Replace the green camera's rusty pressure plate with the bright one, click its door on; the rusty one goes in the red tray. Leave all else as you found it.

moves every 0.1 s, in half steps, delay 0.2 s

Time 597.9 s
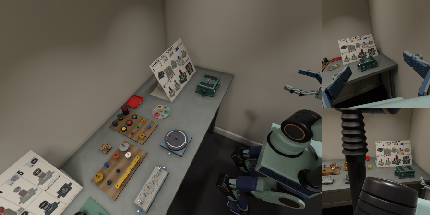C547 R659640416436507577576489564138e678589292

hold
B502502500
B506506501
B513511502
B519517502
B525522503
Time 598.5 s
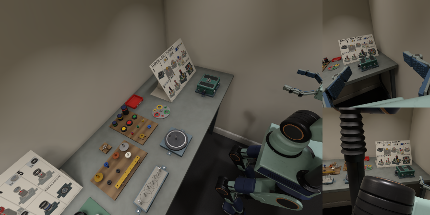C547 R656640416436507576576489564138e674589292

B530526504
B534530504
B537533504
B540535505
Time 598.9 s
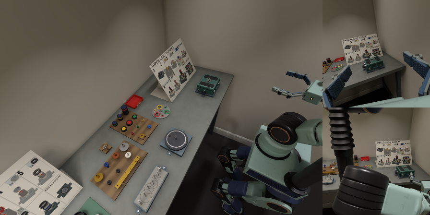C547 R638640414435507576575489565138e658589291

B541536506
B540536505
B540536505
B538534505
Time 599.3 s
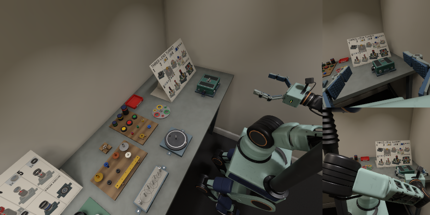C547 R614640411434507575574489566138e636589288

B535531504
B531527504
B526523503
B521519503
